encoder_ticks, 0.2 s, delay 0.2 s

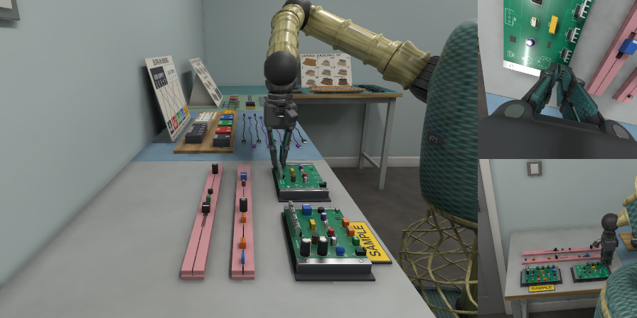R joints 122 36 60 124 107 69 -8, 582 -67 44, 0 0 -100, 100 -6 0, 10. Torso joints 451. Camera 730 772 327, -5 -95 -32, -100 5 -1
3440,2456,2735,3456,3269,2831,1952,10,451

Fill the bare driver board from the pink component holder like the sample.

3438,2453,2734,3454,3271,2833,1951,25,451
